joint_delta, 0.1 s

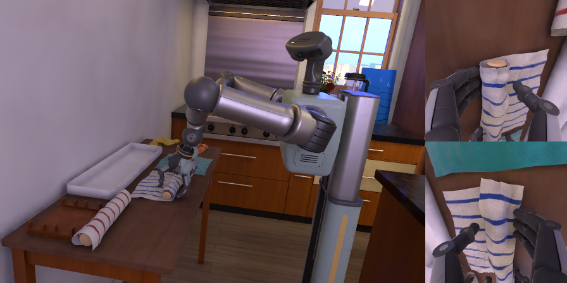R joints 107 24 -115 111 -67 -10 -5, 543 -98 39, 30 0 -95, -95 0 -30, 61, tips 0 -40 145, 23 39 147, 0 39 147, -23 39 147. L joints 107 21 -116 111 -65 -10 -2, 537 73 39, 32 -1 -95, 95 -1 32, 61, tips 0 40 145, 23 -39 146, 0 -39 146, -23 -39 146. Torso joints 684. Base. Camera 268 1154 545, 11 -96 -27, -99 -13 8

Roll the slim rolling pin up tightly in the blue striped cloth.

R500499500498500501498501t500499500i500501500m500500500r500501500 L499501501496501506495499t500498500i500501500m500501500r500501500 B500500500
